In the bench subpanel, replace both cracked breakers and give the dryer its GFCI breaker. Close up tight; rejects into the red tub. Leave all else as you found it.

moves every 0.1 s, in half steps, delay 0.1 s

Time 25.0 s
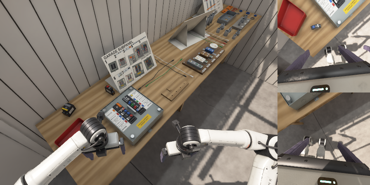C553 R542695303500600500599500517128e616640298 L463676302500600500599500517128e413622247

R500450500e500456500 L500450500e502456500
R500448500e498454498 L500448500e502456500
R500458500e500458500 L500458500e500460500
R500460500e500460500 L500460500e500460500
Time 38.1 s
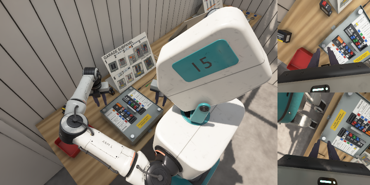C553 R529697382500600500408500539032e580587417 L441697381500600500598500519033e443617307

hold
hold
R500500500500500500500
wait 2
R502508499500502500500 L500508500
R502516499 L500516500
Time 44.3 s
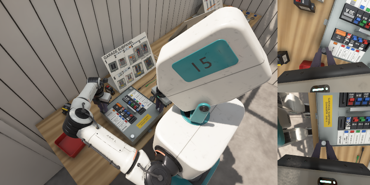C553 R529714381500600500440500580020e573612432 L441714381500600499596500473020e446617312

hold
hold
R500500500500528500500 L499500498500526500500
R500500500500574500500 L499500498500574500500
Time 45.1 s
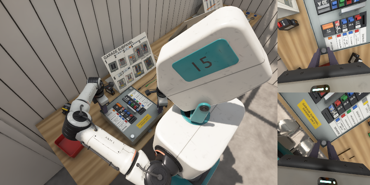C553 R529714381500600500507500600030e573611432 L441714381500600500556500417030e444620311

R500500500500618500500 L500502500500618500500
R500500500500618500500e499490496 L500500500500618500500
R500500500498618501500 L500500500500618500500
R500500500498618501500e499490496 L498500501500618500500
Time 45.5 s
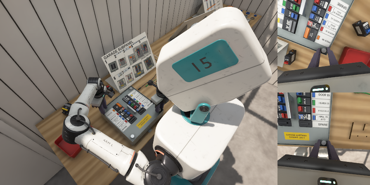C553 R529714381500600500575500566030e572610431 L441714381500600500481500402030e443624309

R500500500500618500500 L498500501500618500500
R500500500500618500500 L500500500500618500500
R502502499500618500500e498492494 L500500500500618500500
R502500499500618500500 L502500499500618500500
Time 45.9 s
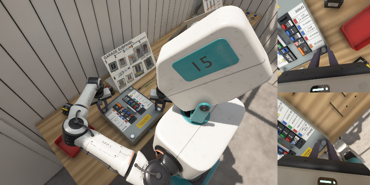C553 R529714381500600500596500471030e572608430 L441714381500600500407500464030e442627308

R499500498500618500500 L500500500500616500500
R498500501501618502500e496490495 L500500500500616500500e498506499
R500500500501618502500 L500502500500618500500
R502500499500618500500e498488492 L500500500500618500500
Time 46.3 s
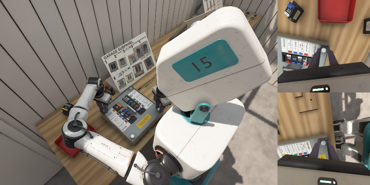C553 R529714381500600500537500407030e571606429 L441714381500600500413500550030e441629307

R500500500498618501500 L500500500498618501500
R498500501500618500500e498484494 L500500500498618501500
R500500500500618500500 L500500500500618500500
R500500500500618500500 L500500500500618500500
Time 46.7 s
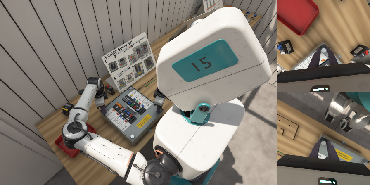C553 R529714381500600500451500413030e571604427 L441714381500600500485500599030e440632307

R500500500500616500500 L500500500500618500500e500500500
R500500500500616500500e501506504 L500500500498618501500
R500500500500618500500 L500500500498618501500
R500502500500618500500 L500500500500618500500
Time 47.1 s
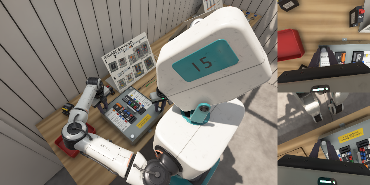C553 R529714381500600500401500483030e570603427 L441714381500600500568500573030e440632307

R500502500500592500500 L500500500500590500500
R500500500500544500500 L499500498500544500500
hold
hold
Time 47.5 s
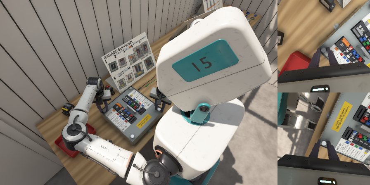C553 R529715381500600500411500546030e570603427 L441714381500600500598500518030e440634306

R500500500500500500486 L500500500500498500486
hold
hold
hold
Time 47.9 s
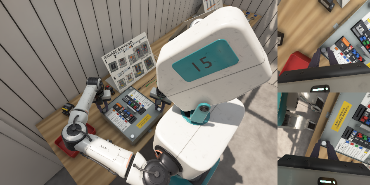C553 R529714381500600500411500546026e570603427 L441714381500600500598500518030e440634306

R502500499500492500500 L501500502500492500500
R502500499500450500495 L501500502500450500500
R502500499500404500500e501506504 L501500502500406500495
R502500499500384500500 L500500500500386500500
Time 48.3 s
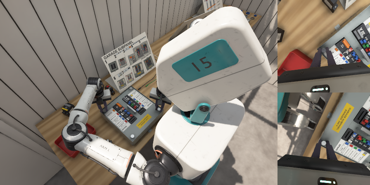C553 R529714381500600500405500532020e570604427 L441714381500600500594500534020e440634307

R502500499500382500500 L500500500500382500500
R502500499502382499500 L500500500500382500500
R502500499502380499500e501508504 L500500500500382500500e502488501
R502500499499380498500 L500500500500382500500
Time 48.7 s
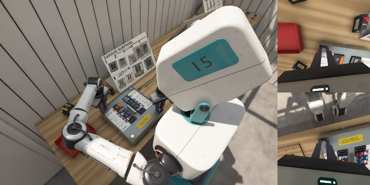C553 R529714381499600500415500448020e571606429 L441714381500600500534500594020e440633307

R502500499499382498500e504508505 L500500500501382502500
R502500499500382500500 L500500500501382502500
R502500499500382500500 L500500500500382500500
R502500499502382499500e499506502 L500500500502382499500
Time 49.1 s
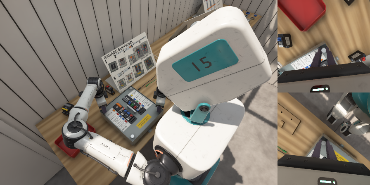C553 R529714382499600500489500401020e572608430 L441714381500600500448500585020e441630307

R502500499502382499500 L500500500502382499500
R502500499502382499500 L500500500500382500500e504488505
R502500499499382498500 L500500500500382500500
R502500499499382498500e501504502 L500500500500382500500
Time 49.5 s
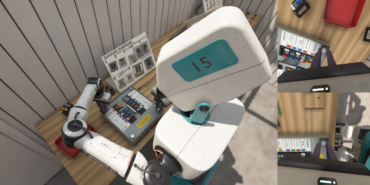C553 R529714382499600500570501429020e572610431 L441714381500600500401500513020e441629308

R501500498500382500500 L500500500500382500500
R501500498502382499500 L500500500500382500500e505484505
R502500499502382499500 L500500500500382500500
R502498499499382498500e502506501 L500500500500382500500
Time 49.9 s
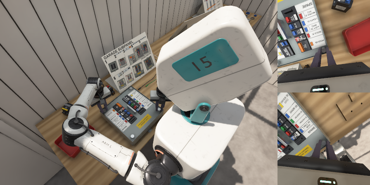C553 R529714382499600500599501511020e572611432 L441714381500600500428500430020e442626308

R502498499499382498500 L500500500500382500500
R502498499499382498500e501504502 L500500500501382502500
R502498499502382499500 L500500500500382500500
R502498499502382499500 L501500502500382500500
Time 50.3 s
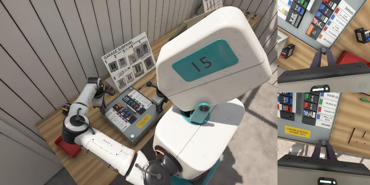C553 R529714382500600500554500584020e573613432 L441714381500600500510500400020e443623309

R502498499502382499500e500502500 L501500502500382500500e511480509
R502498499501382498500 L501500502500384500500
R502498499501390498500 L501500502500392500500
R502498499500430500500e502498499 L501500502500432500500
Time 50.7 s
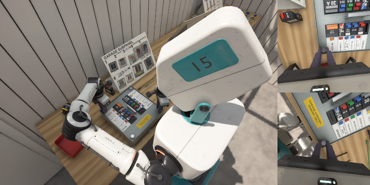C553 R529714381500600500468500595020e573614433 L441714381500600500584500445020e445619311

L501500502500476500500
hold
hold
R502500499499500498510 L501500502500500500510
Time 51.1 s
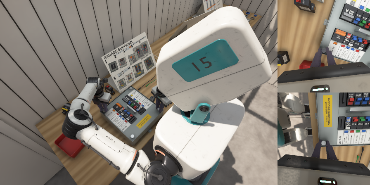C553 R529714381499600500440500580020e574614433 L441714381500600500596500473020e446618311

hold
hold
R502500499500502500500
R500498500500510500500 L500500500500510500500
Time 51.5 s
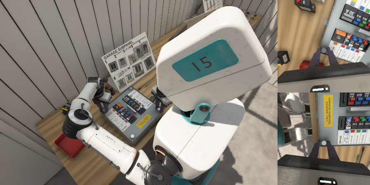C553 R530714381500600500440500580030e573614433 L441714381500600500596500473030e446618312

R498498501500550500500 L499500498500552500500
R498500501500594500500 L499500498500594500500
R500502500500614500500e497494497 L502500499500614500500
R500500500500618500500 L501500502500618500500
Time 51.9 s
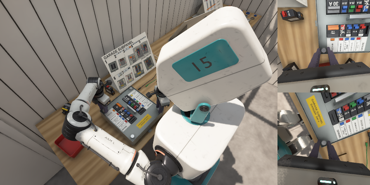C553 R529714381500600500484500599030e573614433 L441714381500600500573500432030e445620311

R500500500500618500500 L500502500500618500500
R500500500500618500500e497492497 L500502500500618500500
R500500500500618500500 L500500500500618500500
R500500500500618500500e499492498 L498500501500618500500
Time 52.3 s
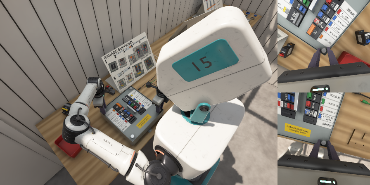C553 R529714381500600500567500574030e573612432 L441714381500600500492500400030e443624309

R500500500498618501500 L498500501500618500500
R500500500498618501500e501492496 L500502500500618500500
R499500498500618500500 L502500499500618500500
R500500500500618500500 L502500499500616500500e496508495
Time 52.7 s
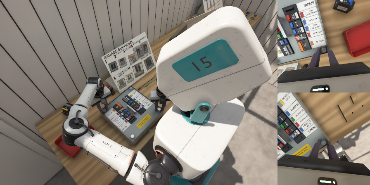C553 R529714381500600500600500493030e573611431 L441714381500600500417500444030e442627308

R500500500501618502500 L500502500500616500500
R500500500501618502500e499490496 L500500500500618500500
R500500500500618500500 L498500501500618500500
R500500500500618500500e496492495 L498500501500618500500
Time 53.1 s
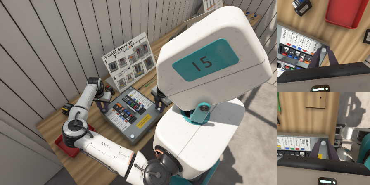C553 R529714381500600500557500418030e572609431 L441714381500600500405499530030e441629308

R500500500500618500500 L500502500500618500500
R500500500498618501500e498488494 L500500500500618500500e502504499
R500500500498618501500 L500500500498618501500
R500500500500618500500 L500500500498618501500
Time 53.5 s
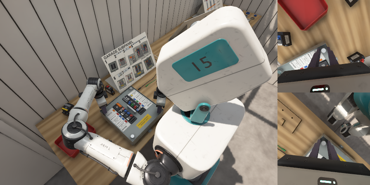C553 R529714381500600500471500404030e571607430 L441714381500600501464499593030e440631307

R500500500500618500500e496488493 L502502499500618500500
R500500500500618500500 L500502500500618500500
R499498498500618500500 L500500500500618500500
R500500500500618500500e495486491 L501500502498618501500
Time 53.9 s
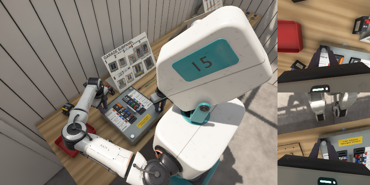C553 R529714381500600500412500453030e571605428 L441714381500600501540500591030e440633307

R501500502500616500500 L500500500498618501500
R500500500500608500500 L500500500500610500500
R500500500500568500500 L500500500500568500500
R500500500500524500500
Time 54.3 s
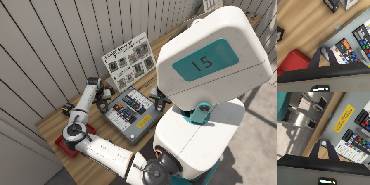C553 R529714381500600500409500542030e570603427 L441714381500600500598500522030e440635307

hold
L500500500500500500500
hold
hold
R500500500500500500486 L500500500500500500486
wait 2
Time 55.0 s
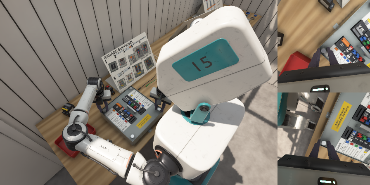C553 R529714381500600500411500546030e570603427 L441714381500600500598500518030e440635307

hold
hold
hold
R502500499500492500495 L500500500500492500500
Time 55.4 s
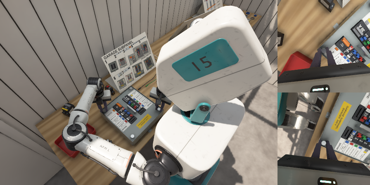C553 R529714382499600500411499546020e570602427 L441714381500600500598500518020e440635307

R502500499500450500500e500502500 L500500500500450500495e502490501
R502500499500406500500 L500500500500406500500
R502500499502386499500 L500500500500386500500
R502500499502382499500 L502500499500382500500
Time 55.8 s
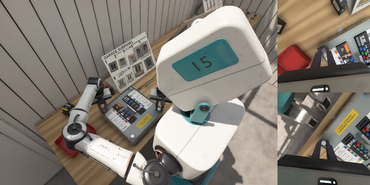C553 R529714382499600500402499522020e571603427 L441714381500600500591500543020e440633307

R502500499500380500500e504510505 L502500499500382500500
R502500499499380498500 L502500501500382500500
R502500499499382498500 L502500501500382500500e502490501
R502500499500382500500 L502500501500382500500
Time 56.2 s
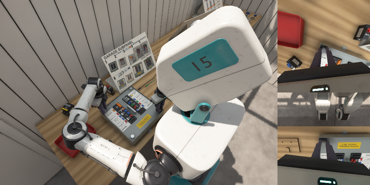C553 R529714382500600500429500430020e571606429 L441714381500600500513500599020e440633307

R502500499500380500500e503508503 L502500501501382502500
R502500499500382500500 L502500501502382501500
R502500499499382498500 L502500501502382499500
R502500499499382498500e499508504 L501500502502382499500e505486503
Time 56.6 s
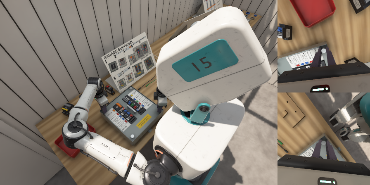C553 R529714382499600500511500401021e572608430 L441714381499600500430500572020e441631307

R502500499500382500500 L501500504502382499500
R502500499500382500500 L501500504502382499500
R502500499500382500500e502504501 L501500504502382499500
R501500498502382499500 L501500502502382501500
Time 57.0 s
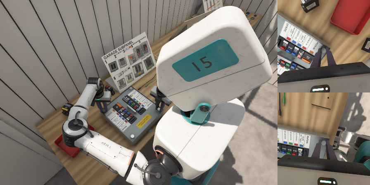C553 R529714382499600500578501437021e573610431 L441714381500600500400500502020e441628308

R501500498502382499500 L501500502501382502500
R502500499499382498500 L501500502500382500500e505486505
R502500499499382498500 L499500502502382499500
R502500499499382498500e501502502 L499500502501382502500
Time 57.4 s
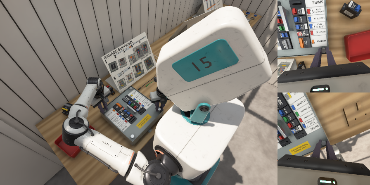C553 R529714382499600501598501522020e573612432 L441714381500600500436500423020e442626309

R502500499499382498500 L499500502500382500500
R502500499502382499500 L499500502502382499500
R502500499502382499500e498504501 L499500502501382502500
R502500499501382498500 L498498501501382502500e510478507
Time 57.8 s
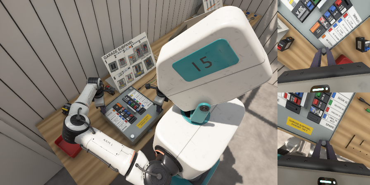C553 R529714382499600500544500590020e573613433 L441714381500600500521500402020e443623309

R502500499501382498500 L500498500500382500500
R502500499500390500500e500504500 L500498500500390500500
R502500499500432500500 L500498500500432500500
R502500499500476500500 L500500500500476500500
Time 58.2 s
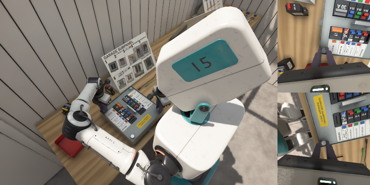C553 R529714381500600500449500586020e574614433 L441714381500600500593500463020e445619311

hold
hold
R502500499500500500510 L500500500500500500510
hold
hold
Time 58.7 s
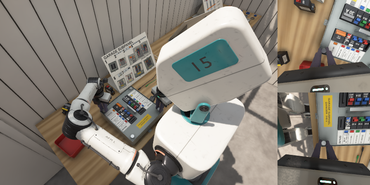C553 R529714381499600500440500580020e574614433 L441714381500600500596500473020e445619311

hold
hold
hold
R498498501500510500500 L500500500500510500500
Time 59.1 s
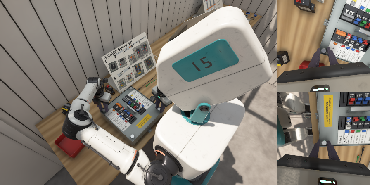C553 R530714381500600500440500580030e574614433 L441714381500600500596500473030e445619311

R498500501500550500500 L500500500500550500500
R500500500500594500500 L500500500500594500500
R500500500500614500500e496492495 L500500500500614500500
R500500500500618500500 L500500500500618500500
